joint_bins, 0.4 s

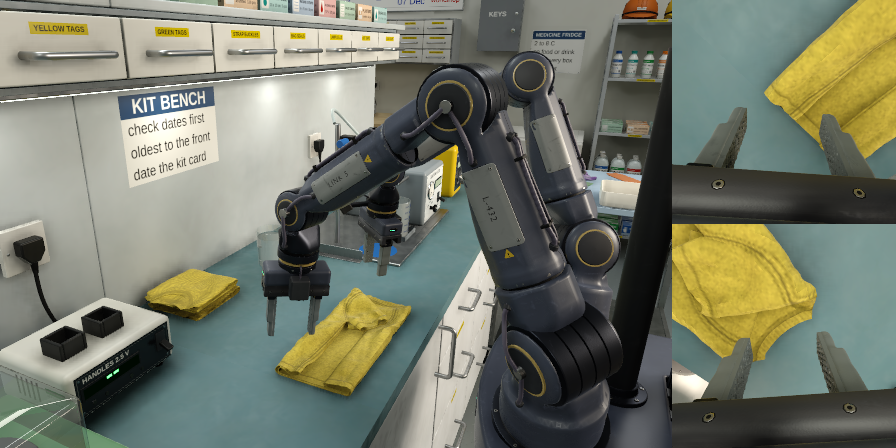R joints -25 28 -9 103 -23 52 -22, 460 -127 108, 10 -3 -99, 78 -61 10, 54. L joints -37 36 -36 98 -3 49 -41, 492 168 93, 10 4 -99, -75 -66 -10, 61. Torso joints 529. Base. Camera 58 833 567, 44 -84 -33, -89 -46 1

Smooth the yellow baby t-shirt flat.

121 146 119 111 140 133 174 137 123 142 121 118 144 135 174 159 128 128 128 128
